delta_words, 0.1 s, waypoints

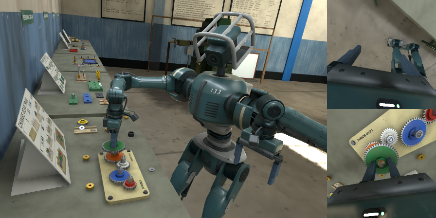R -163 497 886, -1 100 0, 5 0 -100, 33. L 321 399 619, 1 100 1, -62 0 79, 110. Base. Camera 607, 3 34 94, 100 -10 0

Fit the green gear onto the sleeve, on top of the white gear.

R up 3 away 1 tipaway 0 close 12 L away 1 tipleft 1 B500500500
